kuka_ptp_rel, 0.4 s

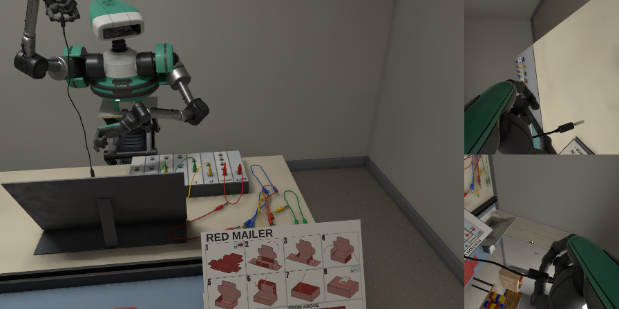R joints 110 20 -29 76 68 -89 -63, 551 -93 679, 90 1 -44, -1 100 1, 3, tips 18 34 107, 20 57 107, 6 46 62, -10 43 56, -22 42 50. L joints 56 26 -47 95 84 -63 -98, 541 -44 182, 62 -42 -66, 58 81 3, 27, tips 16 -18 107, 16 -75 108, 6 -44 75, -10 -41 66, -21 -39 60. Torso joints 264. Base. Camera 1956 281 924, -87 11 -48, 12 99 0

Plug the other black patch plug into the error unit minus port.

R: GRIP(0.0)
L: PTP_REL {A1 -4.32, A2 -0.82, A3 -2.90, A4 6.10, A5 -22.48, A6 12.37, A7 16.94}
L: GRIP(27.0)
